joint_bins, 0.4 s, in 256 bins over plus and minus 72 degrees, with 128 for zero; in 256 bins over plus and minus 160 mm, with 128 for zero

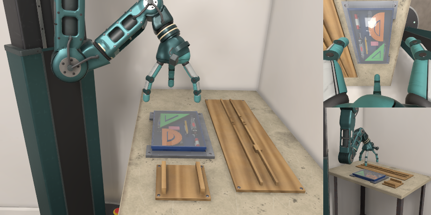R joints -60 -14 144 -30 -99 -144, 236 165 130, 0 0 -100, -98 -19 0, 145, tips 0 -81 152, 70 41 153, -69 40 152. Torso joints 736. Base. Camera 722 -433 427, -60 69 -41, 75 66 2

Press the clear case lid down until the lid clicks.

done
